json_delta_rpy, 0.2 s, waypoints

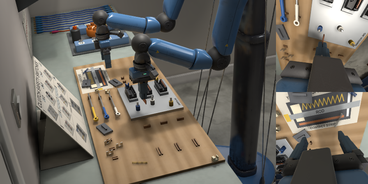R 528 -238 94, 0 0 -100, 0 -100 0, 94. L 455 177 112, 5 0 -100, -100 -8 -5, 1. Base. Camera 754 1453 890, -19 -84 -50, -96 26 -8

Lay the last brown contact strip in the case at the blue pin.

{"right": {"position": {"x": 0.0, "y": -0.2, "z": -0.2}, "rotation": {"roll": 0.1, "pitch": 0.0, "yaw": 0.0}}, "left": {"position": {"x": 3.8, "y": -66.0, "z": -0.2}, "rotation": {"roll": -0.5, "pitch": 0.5, "yaw": -2.0}, "grip": 0.00}, "base": {"forward": 0.1, "left": 0.0, "turn_left": 0.0}}
